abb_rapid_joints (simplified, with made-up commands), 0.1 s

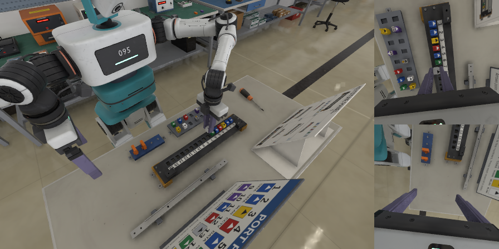R joints 120 67 -98 118 -70 102 -30, 366 -298 248, 0 0 -100, 99 -12 0, 128. L joints 100 32 -106 96 -83 79 -35, 473 138 93, -1 0 -100, 99 -13 -1, 21. Torso joints 345. Base. Camera 750 -260 679, -47 45 -76, 70 71 -1
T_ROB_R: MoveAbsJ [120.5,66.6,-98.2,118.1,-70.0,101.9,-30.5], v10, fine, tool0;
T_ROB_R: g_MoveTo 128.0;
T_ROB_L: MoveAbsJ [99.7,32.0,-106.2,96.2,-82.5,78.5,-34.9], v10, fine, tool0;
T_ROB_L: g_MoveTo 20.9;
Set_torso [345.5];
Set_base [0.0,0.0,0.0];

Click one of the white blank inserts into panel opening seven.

T_ROB_L: MoveAbsJ [98.0,30.5,-106.6,94.3,-83.9,77.0,-35.2], v150, fine, tool0;
T_ROB_L: g_MoveTo 0.0;
Set_base [0.1,0.0,0.0];
